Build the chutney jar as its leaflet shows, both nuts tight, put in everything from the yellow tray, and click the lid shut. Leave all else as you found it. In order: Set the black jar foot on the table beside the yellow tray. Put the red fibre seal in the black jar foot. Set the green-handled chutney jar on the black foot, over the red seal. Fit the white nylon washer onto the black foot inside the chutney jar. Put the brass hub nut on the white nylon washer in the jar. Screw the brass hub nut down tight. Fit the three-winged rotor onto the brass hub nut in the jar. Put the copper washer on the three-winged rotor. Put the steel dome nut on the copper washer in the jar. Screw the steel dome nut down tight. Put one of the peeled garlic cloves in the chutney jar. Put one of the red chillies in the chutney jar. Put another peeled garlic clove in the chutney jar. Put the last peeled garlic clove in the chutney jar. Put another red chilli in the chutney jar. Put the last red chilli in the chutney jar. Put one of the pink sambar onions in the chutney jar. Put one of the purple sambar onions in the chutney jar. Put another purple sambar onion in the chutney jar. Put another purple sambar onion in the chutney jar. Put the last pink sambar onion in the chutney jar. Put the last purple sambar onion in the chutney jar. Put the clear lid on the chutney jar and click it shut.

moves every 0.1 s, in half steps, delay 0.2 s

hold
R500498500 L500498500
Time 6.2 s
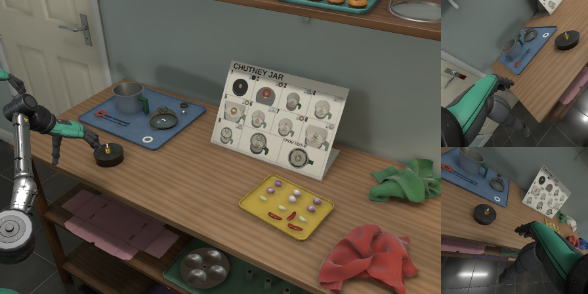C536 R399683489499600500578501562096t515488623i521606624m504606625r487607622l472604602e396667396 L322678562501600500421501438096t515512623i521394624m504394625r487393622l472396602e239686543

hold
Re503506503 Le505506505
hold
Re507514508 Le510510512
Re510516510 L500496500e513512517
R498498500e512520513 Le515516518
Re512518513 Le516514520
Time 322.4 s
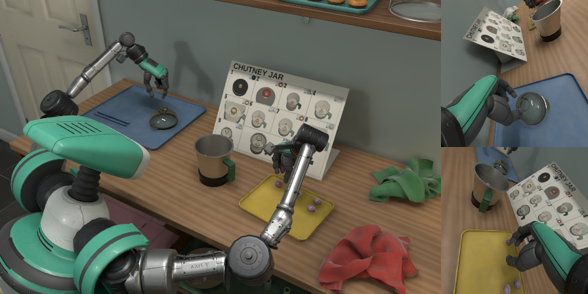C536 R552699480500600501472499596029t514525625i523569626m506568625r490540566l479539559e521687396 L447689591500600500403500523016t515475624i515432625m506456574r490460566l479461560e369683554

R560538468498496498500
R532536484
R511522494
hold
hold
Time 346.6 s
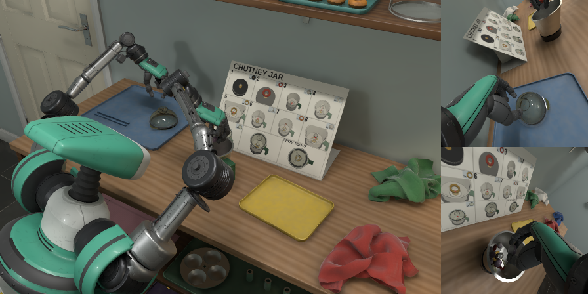C536 R499686512500600500600500501019t515529624i524563625m507562626r490541560l479540554e497656431 L447689591500600500403500523016t515475624i515432625m506456574r490460566l479461560e369683554

R500522498
R500542498t500503499i500499500
R500550500t500501500m500499500
R500546500t500499500i500501500m500501500
R500528500t500499500i500501500m500502500
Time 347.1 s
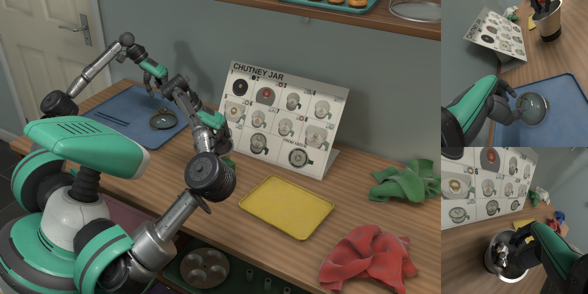C536 R499691512500600500600500501019t515529624i524563625m507562626r490541560l479540554e499658431 L447689591500600500403500523016t515475624i515432625m506456574r490460566l479461560e369683554

Rt500498500i500502500m500502500
Rt500497500i500503500m500503500
Ri500503500m500505500r500500501l500500501
Rr500500502l500500502
Rm500502500r500498503l500500502
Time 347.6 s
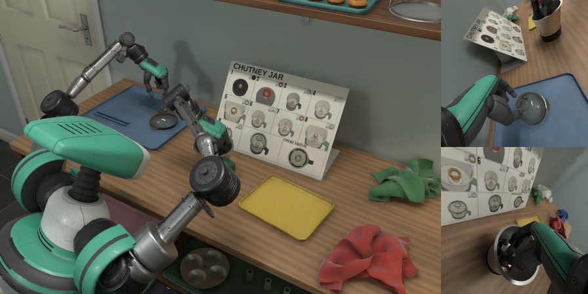C536 R499697512500600500600500501024t515526624i524565625m507565626r490541560l479540554e501661431 L447689591500600500403500523016t515475624i515432625m506456574r490460566l479461560e369683554

Ri500501500r500498503
Rr500499503l500500502
R498496498
R500478498t501500500
R505458495500502500500i499501500r500501501l501500501
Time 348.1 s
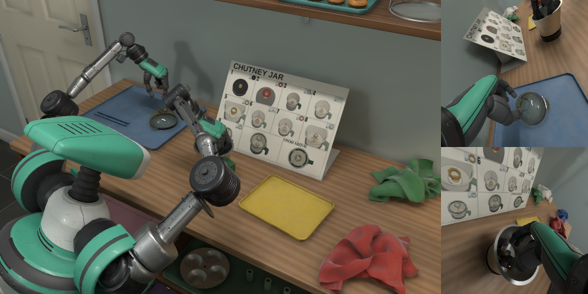C536 R499697512500600500600500501029t514525624i524568625m507569626r490540564l478540557e501661431 L447689591500600500403500523016t515475624i515432625m506456574r490460566l479461560e369683554

R526448475500508500500e496478481
R551448452500516500500t500499500i500501500m500501499r500500501l500499501e507480460
R574464432500522500500i500501500l500499501e522492447
R588488423500526500500i500501500m500502500e532506439
R594496418500528498500t500499500i500501500e531508435
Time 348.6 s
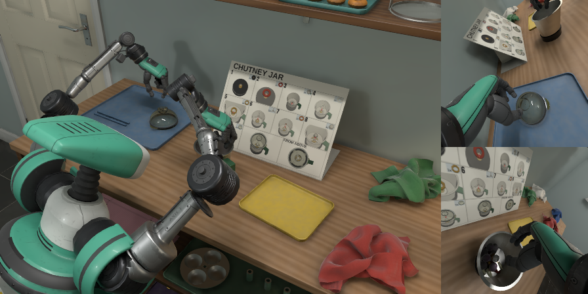C536 R507686505500600500600500492030t515524624i524569625m507569625r490540566l478540559e502657424 L447689591500600500403500523016t515475624i515432625m506456574r490460566l479461560e369683554

R592496416500528500500t500498500i500502500e522504435
R592494418498528500500e513500439
R592492418498528500500m500501500e510500445
R594494418500530500500t500499500i500501500e509504449
R594496416500530498500t500499500i500501500m500502500e508504455
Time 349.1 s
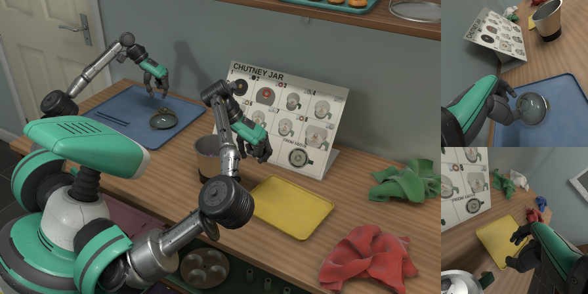C536 R532685482500600500594500467034t515522624i524571625m507571626r490540566l478539559e508658407 L447689591500600500403500523016t515475624i515432625m506456574r490460566l479461560e369683554

R592498418498528500500t500499500i500501500e507508460
R592494418498528500500t500498500i500502500m500502500e505508468
R592494418500528498500i500501500e507510477
R592496418500528498500t500498500i500501500e508512483
R589496421498526500500i500501500e505510495
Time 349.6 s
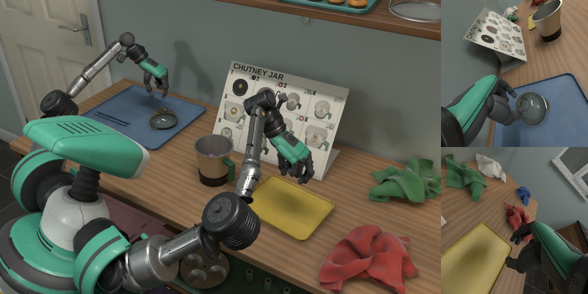C536 R558683460499600500582501442037t515521624i524573625m507573626r490540566l478539559e510660396 L447689591500600500403500523016t515475624i515432625m506456574r490460566l479461560e369683554

R581498430498524500500e505508503
R555512453500518498500
R528522475500510498500
R510518490
R502506498498500498500
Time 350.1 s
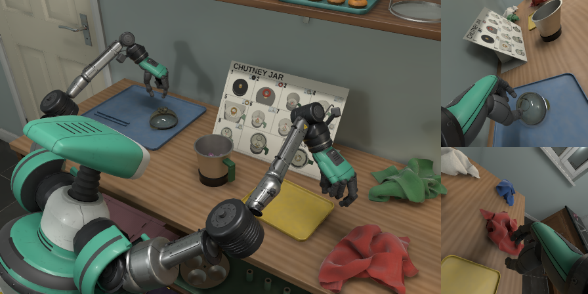C536 R578685442499600501568501427039t515520624i524574625m507574626r490540566l478539559e512663395 L447689591500600500403500523016t515475624i515432625m506456574r490460566l479461560e369682554

hold
hold
hold
hold
Lt500501501i500498501m500500501
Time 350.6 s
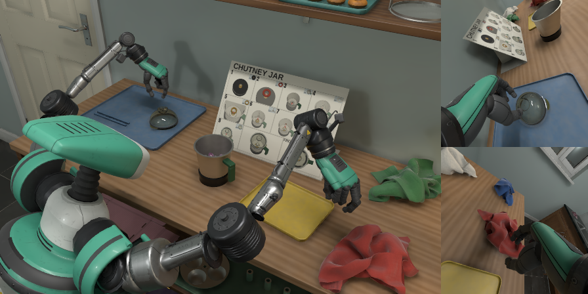C536 R579686442500600500568500426040t515520624i524574625m507574626r490540566l478539559e512664395 L447689591500600500403500523016t515475624i515432625m506456574r490460566l479461560e369682554

Lt500509502i500490502m500500511
Lt500522502i501478502m499486535
Lt501530499i504470499m499463546
Lt501527497i506477498m498443535
Li505486497m501453515
Li505494498m502474502
Lm502490499
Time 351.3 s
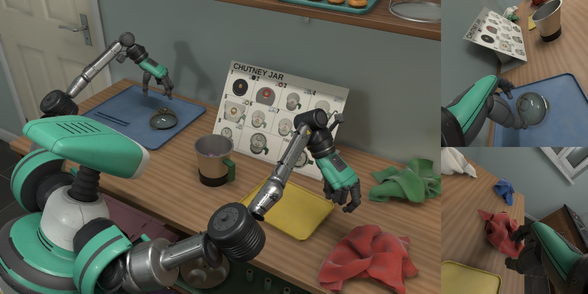C536 R578686442500600500568500426040t515520624i524574625m507574626r490540566l478539559e512664395 L447689591500600500403500523079t515505625i519400626m505421623r490460566l479461560e369682554

Lt500501500
hold
hold
L500500500t500499500i500499499m500502500
L502502500500498500500t500495502i501500500m500503501
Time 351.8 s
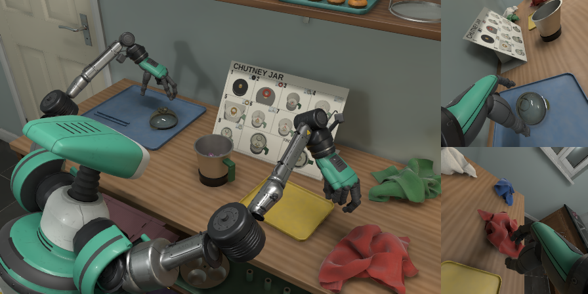C536 R578686442500600500568500426040t515520624i524574625m507574626r490540566l478539559e512664395 L447689591500600500403500523096t515512623i523398626m506394625r490460566l479461560e369682554

L502504500t500486503i500504501m500508501r500500498l500500498
L502504502500498500500t500494501i500500499m500505500r499500500l501500500
L502504502t500498500i500499499m500504500r500500501l501500500
L502504500500498500500t500501499i500496498m500504500r500500501l500500501
L500502500m500504500
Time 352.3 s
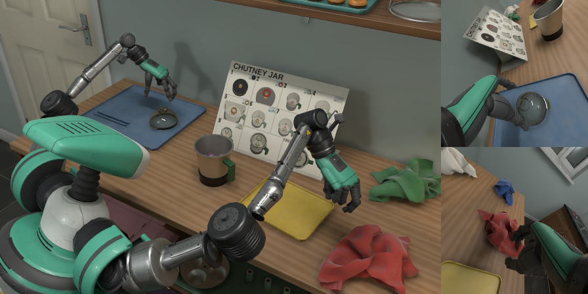C536 R578686442500600500568500426040t515520624i524574625m507574626r490540566l478539559e512664395 L447690591500600500402500521086t515504625i523405627m506401625r490460566l479461559e369683554

L500502502t500497499i500499498m500504500
L500504502500498500500i501503498m500504500
L502504500t499496500i501492498m500505500
L502504500t499495500m500505500
L502504500500498498500i500503500m500501500
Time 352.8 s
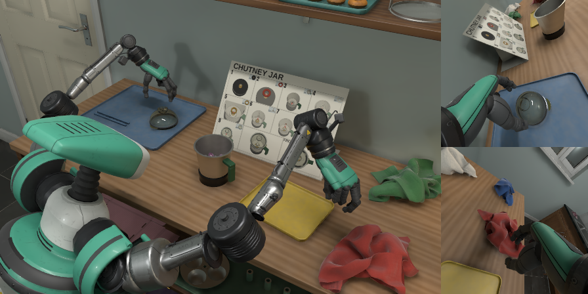C536 R578686442500600500568500426040t515520624i524574625m507574626r490540566l478539559e512664395 L448692592499600500402499520080t515500624i524403626m506408626r490460566l479461560e369683554

L502506500t501486500i499515501m500505499r500500498l500500498
L502506500500498500500t500497500i500502500m500505500r500500499l501500500
L500506500t500497500i500500499m500505500r500500501
L500508500500498500500t500498500i500504499m500505500r500500501l500500501
L502510500t500497500i500509499
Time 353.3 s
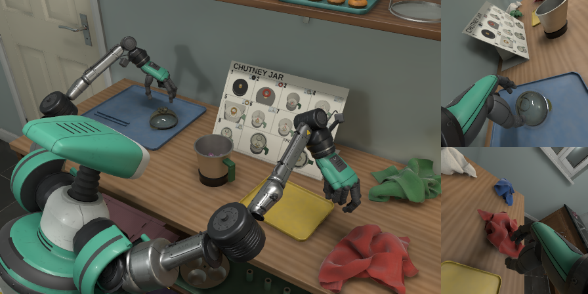C536 R578686442500600500568500426040t515520624i524574625m507574626r490540566l478539559e512664395 L448693592500600500402500518067t515491625i524405626m506415625r490460566l479461559e368684554

L502512502500498500500t500497500i500510500m500504500
L500518502t500497500i500501500
L500522500t501487498i500504500m500507499r500500498l501500498
L500514498t500499500i500504500m500501500r500499500l501500500
Lt500495500i500506500m500503500r500500499l500500499
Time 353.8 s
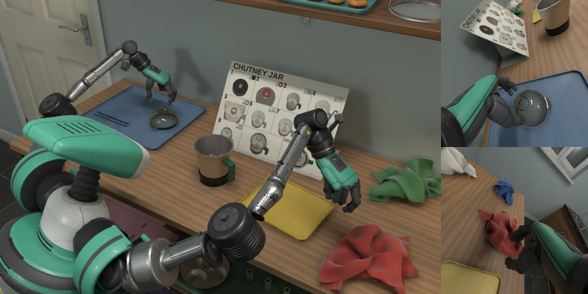C536 R578686442500600500568500426040t515520624i524574625m507574626r490540566l478539559e512664395 L449698592500600500401500517051t515484624i524415625m506421625r490460566l479461559e366686554

Lt499506501i500502500m500497501r500500501l500500501
hold
L500502500t500504500
L504514501
L510528502
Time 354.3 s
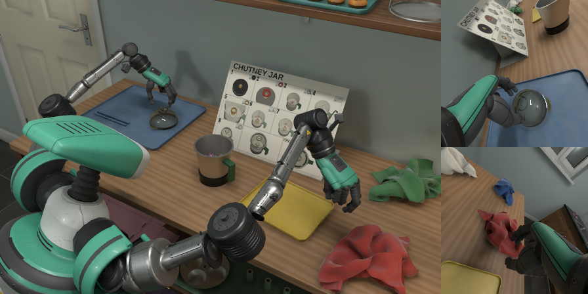C536 R578686442500600500568500426040t515520624i524574625m507574626r490540566l478539559e512664395 L449699592500600500401500517051t515486625i524420625m506420626r490460566l479461560e366687554

L508534502
L502530500
L498518498
hold
hold
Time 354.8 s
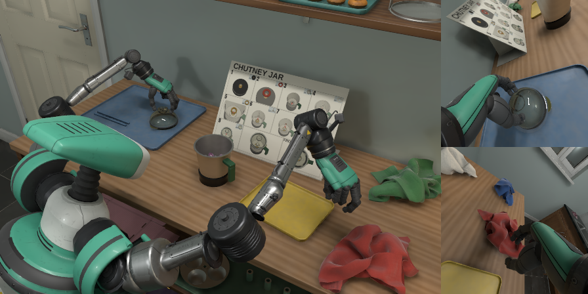C536 R579686442500600500568500426040t515520624i524574625m507574626r490540566l478539559e512664395 L450706593500600500401500517052t515487625i524419625m506420626r490460566l479461560e365689555

Lt500497500i500503500m500503500
Lt500491500i500508500m500509500
Lt500488500i500512500m500512500
Lt500491499i500504500m500505499r500500499l500500499
Lt501479495i499507498m500510496r500500497l500500497
Lt503468490i499511497m500515494
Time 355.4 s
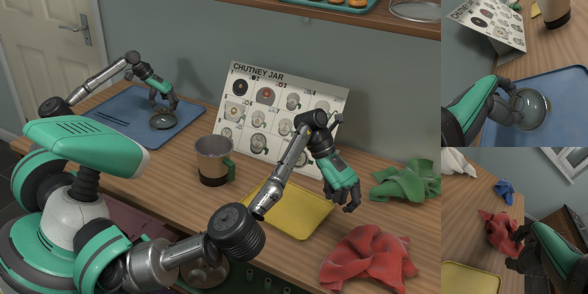C536 R578686441500600500568500426040t515520624i524574625m507574626r490540566l478539559e512664395 L450706592500600500401500517039t515481625i524429626m506425627r490460566l479461560e365689554

Lt503469490i499512497m500515495r500500497l501499497
Lt503468489i498514496m500515496r500500497
Li498515496r500500497l501499498
Lt502470490r500500497l500500498
Lt502472491i499513497m500512498r500500497l500500498
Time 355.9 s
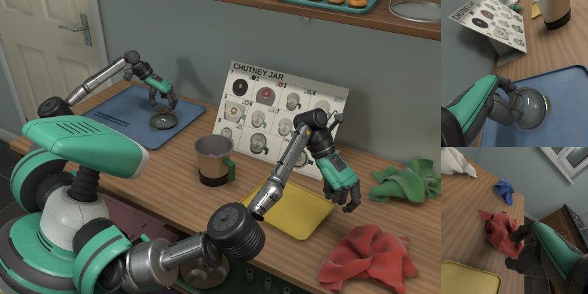C536 R578686441500600500568500426040t515520624i524574625m507574626r490540566l478539559e512664395 L450705592501600500401501517032t516476624i524430625m506429623r490460561l479460556e365689554

Lt502474492i499512497m500511498l500500498
Lt501476493i499510498m500509499r500499498l500499498
L500504500t501479494i499509498m500508499l500499498
L500494500t501481495i499508498m500507499r500499499
L500482500t501482495r499499499l500499499
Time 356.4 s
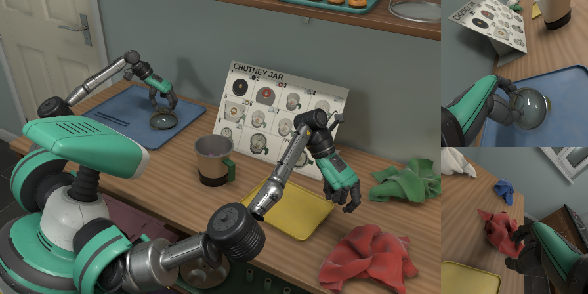C536 R578686441500600500568500426040t515520624i524574625m507574626r490540566l478539559e512664395 L450705592501600500401501517032t516477624i524430625m506430624r490459557l479459552e365689554

L500472500t501483496i498508498m499507499
L498470498r500499499
L498480500r500498499
Lt501482495i499509498
L500498500
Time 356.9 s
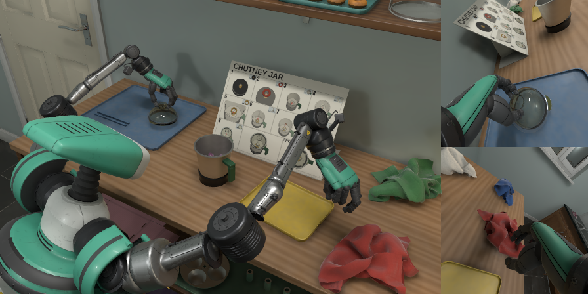C536 R578686441500600500568500426040t515520624i524574625m507574626r490540566l478539559e512664395 L450700592500600500401500517032t515477624i523429625m506430625r490458556l478458551e367688554

hold
L500494498t501479494i499511497m500509497
L503476497500498500500t502471491i499515496m500512496
L507456487500494500500t502470490m500513496e509480498
L526446457502482500500t502469490i498516496m500514496e503476495
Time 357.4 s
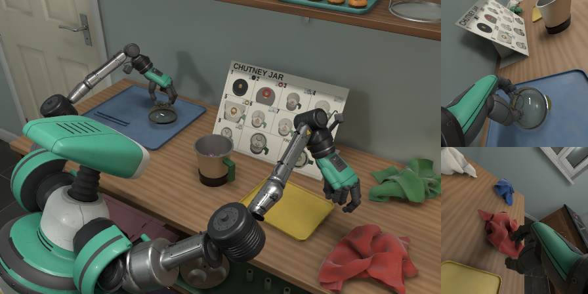C536 R578686442500600500568500426040t515520624i524574625m507574626r490540566l478539559e512664395 L450699592500600500401500517032t515477624i523429625m506430625r490457556l478458551e367687554

L545446424502470500500e495472493
R500500498 L558454402500462502500t502470490m500513496
L564456393500458500500t502472491i498514496m500512496
L565458391500456500500t502474492
L565458391500454500500t502475493i499513497m500511497e546454487
